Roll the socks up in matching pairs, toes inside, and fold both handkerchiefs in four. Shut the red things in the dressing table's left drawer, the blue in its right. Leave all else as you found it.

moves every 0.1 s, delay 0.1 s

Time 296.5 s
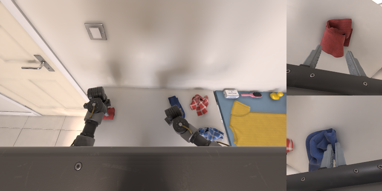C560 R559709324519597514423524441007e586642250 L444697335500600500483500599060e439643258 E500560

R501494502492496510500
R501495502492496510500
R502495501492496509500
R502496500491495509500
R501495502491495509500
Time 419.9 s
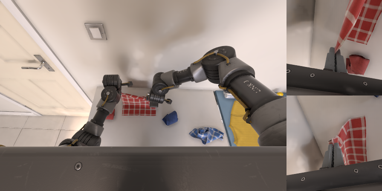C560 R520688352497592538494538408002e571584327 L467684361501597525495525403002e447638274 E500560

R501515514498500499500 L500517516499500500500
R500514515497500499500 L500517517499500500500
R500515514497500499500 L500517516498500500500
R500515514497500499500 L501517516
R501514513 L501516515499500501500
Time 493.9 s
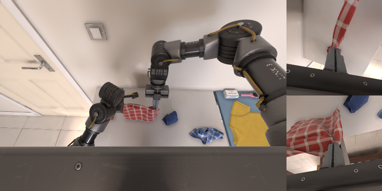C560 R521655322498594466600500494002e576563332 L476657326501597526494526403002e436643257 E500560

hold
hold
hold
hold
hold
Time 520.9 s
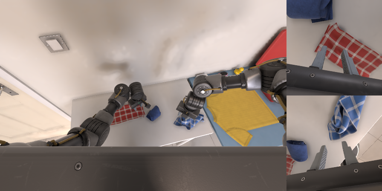C560 R566686319500600500583500445038e616581315 L496699341500600500417500444038e454632284 E500560

L504505503500512500503
L505505505500513500500
R500500500 L505505504500513500500
L505504504500513500500
L504504504500513500500
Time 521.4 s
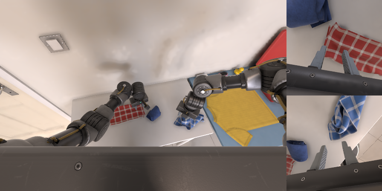C560 R566686319500600500583500445038e616581315 L499702343500600500406500466041e454629290 E500560

L504503504500511500500
L503503502500508500500
hold
hold
hold
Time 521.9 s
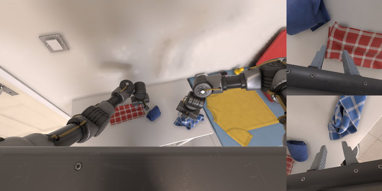C560 R566686319500600500583500445038e616581315 L500703344500600500403500476041e454626293 E500560

L499504500
L499508501
L500511501
L500513501500499499500
L500515501
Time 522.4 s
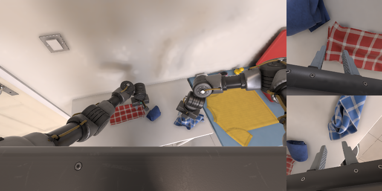C560 R566686319500600500583500445038e616581315 L500708345500600500403500475041e454625294 E500560

L499515501
L500512500
L500508500
L500504500
hold
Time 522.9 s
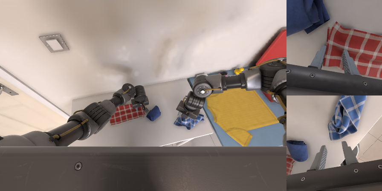C560 R566686319500600500583500445038e616581315 L500713345500600500403500475041e456624296 E500560

hold
L500500500
L500502500
L501503500
L501503500
L500503500
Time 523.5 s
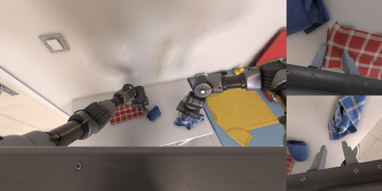C560 R566686319500600500583500445038e616581315 L500714345500600500403500475041e456624296 E500560

L500503500
L500504500500499500497
L500504500500499500509
L500504500
L500500500
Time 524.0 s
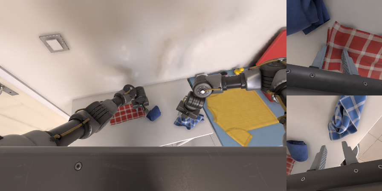C560 R566686319500600500583500445038e616581315 L500716345500600500404500474040e458623297 E500560

hold
hold
hold
hold
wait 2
L500501500
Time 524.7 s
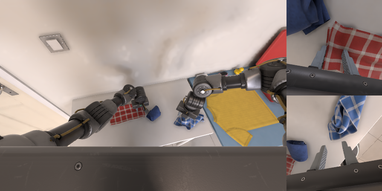C560 R566686319500600500583500445038e616581315 L500716345500600500404500474039e457623296 E500560

L500502500
hold
L500502499500501500494
hold
L500503500
hold
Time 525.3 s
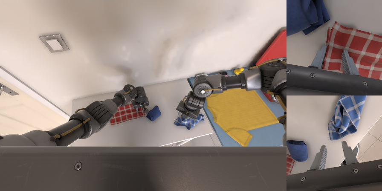C560 R566686319500600500583500445038e616581315 L500716345500600500403500474034e458623297 E500560

L500503499500500499497
L500502499
L500502499500500499496
L500503499
L500503499500500500497
